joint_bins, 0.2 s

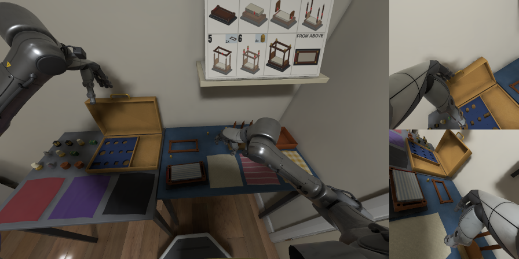R joints 18 42 -28 140 38 -84 19, 505 -173 123, 8 1 -100, 75 65 7, 45, tips 12 9 134, 17 94 136, 6 47 80, -11 43 71. L joints 52 63 -19 122 63 -103 52, 619 319 372, 0 0 -100, -100 0 0, 104, tips 9 10 133, 25 -112 135, 7 -113 135, -11 -113 131. Torso joints 709. Base. Head -4 45. Camera 136 -5 630, 70 -5 -71, -7 -100 0

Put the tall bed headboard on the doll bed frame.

126 127 132 125 122 125 135 97 129 130 128 128 125 128 128 128 128 128 128 128 128 128 128 128 128 128 128 255 128 128 128 128 128 128 128 128 128 128 128 128 128 128 128 128 128 128
